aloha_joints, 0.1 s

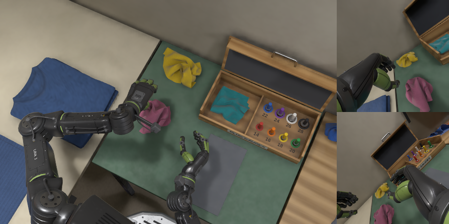R joints 3 13 -46 121 -46 -52 135, 459 3 1000, 69 70 -18, 72 -70 1, 31, tips 15 24 124, 21 70 125, 4 70 126, -13 70 121, -28 73 109. L joints 56 47 -60 123 21 -85 66, 522 187 1023, 30 4 -95, -95 -7 -30, 39, tips 14 -20 125, 21 -73 125, 4 -74 125, -13 -74 122, -28 -76 110. Torso joints 472. Base. Camera 84 -174 2371, 29 19 -94, 45 -89 -4
[0.970, 0.822, -1.041, 2.142, 0.371, -1.485, 1.154, 0.40, 0.014, -0.020, 0.125, 0.021, -0.073, 0.125, 0.004, -0.074, 0.125, -0.013, -0.074, 0.122, -0.028, -0.076, 0.110, 0.056, 0.228, -0.802, 2.120, -0.805, -0.916, 2.362, 0.33, 0.015, 0.024, 0.124, 0.021, 0.070, 0.125, 0.004, 0.070, 0.126, -0.013, 0.070, 0.121, -0.028, 0.073, 0.109, 0.472, 0.000, 0.000, 0.000]

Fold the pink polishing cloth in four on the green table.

[0.947, 0.890, -1.066, 2.132, 0.476, -1.368, 1.083, 0.40, 0.015, -0.020, 0.125, 0.021, -0.073, 0.125, 0.004, -0.074, 0.125, -0.013, -0.074, 0.122, -0.028, -0.076, 0.110, 0.056, 0.227, -0.802, 2.119, -0.806, -0.915, 2.363, 0.33, 0.015, 0.023, 0.125, 0.021, 0.070, 0.126, 0.004, 0.070, 0.126, -0.013, 0.070, 0.122, -0.028, 0.074, 0.109, 0.473, 0.000, 0.000, 0.000]
